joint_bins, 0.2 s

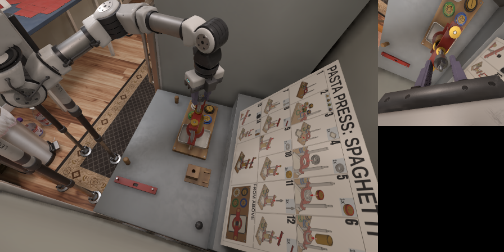R joints -58 109 83 78 73 100 21, 788 160 299, 0 0 -100, 70 72 0, 38. Torso joints 607. Camera 834 -251 753, -10 54 -84, 96 27 6

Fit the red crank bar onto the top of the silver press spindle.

131 134 125 120 124 135 131 88 128
